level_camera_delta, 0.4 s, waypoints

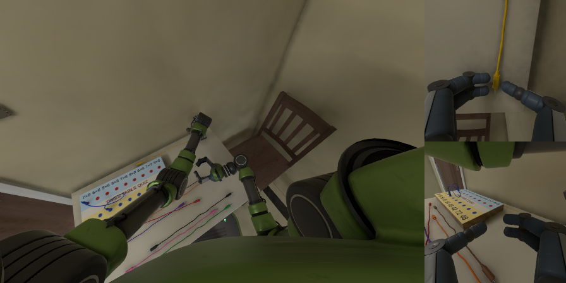R -88 692 275, -95 15 26, 24 -10 96, 25, tips 0 -21 130, 12 20 131, -12 20 131. L -79 788 544, 0 100 -1, -42 1 91, 17, tips 0 18 129, 12 -16 130, -12 -16 130. Base. Camera 805, 0 84 54, 100 0 0

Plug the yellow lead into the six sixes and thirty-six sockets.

R500500500t500500500i500500500m500500500 L498519501501503500501t500500500i500499500m500500500 B500500500
